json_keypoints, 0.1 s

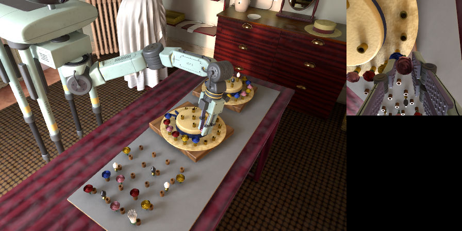R 822 101 955, -7 -16 -98, 92 -40 0, 24. Base. Camera 1152 -604 1639, -44 64 -63, 82 57 1
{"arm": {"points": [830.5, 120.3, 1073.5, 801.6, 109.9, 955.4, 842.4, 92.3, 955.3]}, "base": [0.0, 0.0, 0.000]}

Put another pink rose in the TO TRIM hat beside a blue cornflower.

{"arm": {"points": [836.1, 135.6, 1062.6, 809.1, 125.3, 944.4, 846.6, 109.2, 944.3]}, "base": [-0.1, -0.1, 0.000]}
